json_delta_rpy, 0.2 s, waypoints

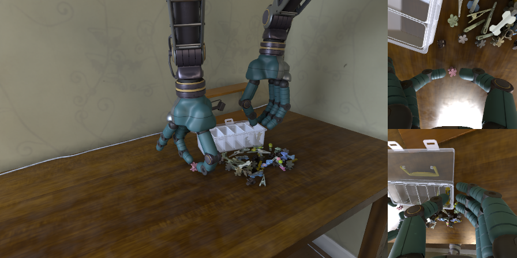R 886 -212 85, 2 13 -99, -22 -97 -13, 21, tips 0 -26 232, 37 23 235, 0 23 235, -37 23 235. L 834 98 12, 1 0 -100, -99 -12 -1, 35, tips 0 34 208, 37 -164 207, 0 -30 210, -37 -164 207. Camera 224 411 425, 82 -42 -38, -48 -88 -5

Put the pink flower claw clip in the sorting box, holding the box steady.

{"right": {"position": {"x": 0.1, "y": -0.6, "z": -5.0}, "rotation": {"roll": 0.3, "pitch": -0.6, "yaw": 0.0}, "thumb": {"thumb_x": 0.0, "thumb_y": -0.6, "thumb_z": 0.5}, "index": {"index_x": 0.0, "index_y": 0.4, "index_z": 0.1}, "middle": {"middle_x": 0.0, "middle_y": 0.1, "middle_z": -0.4}, "ring": {"ring_x": 0.0, "ring_y": 0.1, "ring_z": -0.4}}, "left": {"position": {"x": 0.2, "y": 0.2, "z": -4.9}, "rotation": {"roll": 0.0, "pitch": -0.1, "yaw": 0.0}, "grip": 0.17, "thumb": {"thumb_x": 0.0, "thumb_y": -0.8, "thumb_z": -0.2}, "index": {"index_x": 0.0, "index_y": 0.5, "index_z": -0.4}, "middle": {"middle_x": 0.0, "middle_y": 0.5, "middle_z": -0.1}, "ring": {"ring_x": 0.0, "ring_y": 0.5, "ring_z": -0.4}}}
